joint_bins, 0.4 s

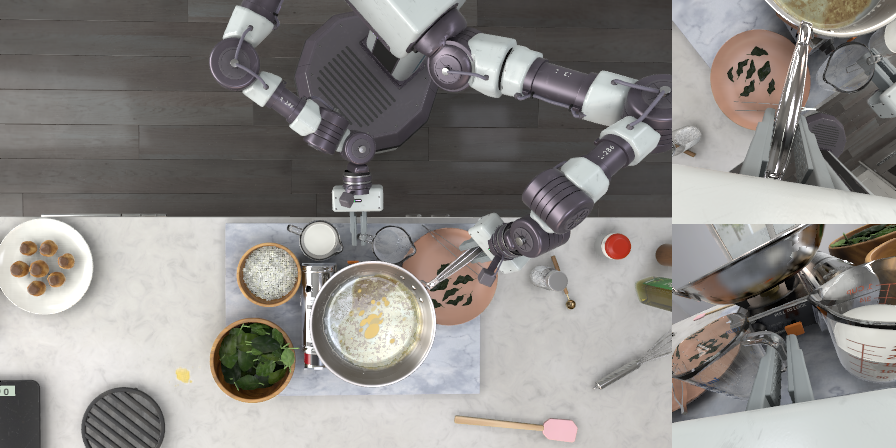R joints 85 -16 -104 95 -5 -60 -71, 461 369 65, 61 75 -25, 75 -65 -12, 9. L joints 37 129 -22 119 -69 31 -70, 305 520 174, 34 -1 -94, -2 -100 0, 23. Torso joints 641. Camera 482 250 1228, -1 4 -100, -74 67 4

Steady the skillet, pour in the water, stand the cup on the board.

128 127 126 128 130 128 128 0 128 128 128 128 128 128 128 137 128
